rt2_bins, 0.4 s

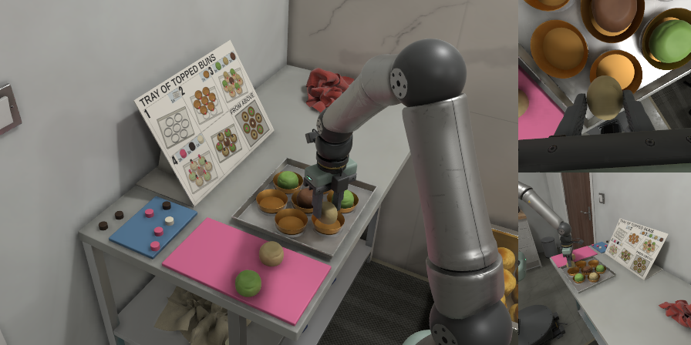R 430 -227 77, 0 1 -100, -36 -93 -1, 44. Base. Camera -30 603 863, 50 -63 -59, -78 -62 0

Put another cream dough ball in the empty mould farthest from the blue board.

0 132 113 119 128 128 128 156 128 128 128
